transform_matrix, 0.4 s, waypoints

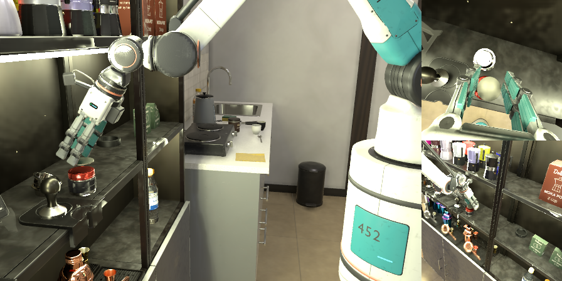R 632 -459 99, 39 -36 -85, -68 -74 0, 51. Camera 867 390 350, -56 -78 -27, -81 58 1
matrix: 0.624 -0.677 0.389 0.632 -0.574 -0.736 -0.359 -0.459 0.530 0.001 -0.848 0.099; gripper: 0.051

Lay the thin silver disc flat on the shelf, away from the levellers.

matrix: 0.604 -0.702 0.379 0.562 -0.596 -0.713 -0.370 -0.528 0.529 -0.003 -0.849 0.090; gripper: 0.048
